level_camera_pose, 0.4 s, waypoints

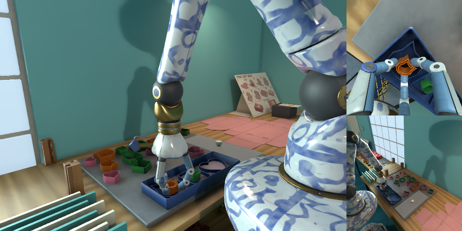R -14 316 539, 0 100 0, 48 0 88, 33, tips 0 -24 146, 21 12 146, -21 12 146. Base. Camera 354, -1 23 97, 100 3 0
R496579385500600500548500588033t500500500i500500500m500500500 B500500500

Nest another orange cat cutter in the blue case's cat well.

R496579385500600500548500588036t500498500i502501500m498502500
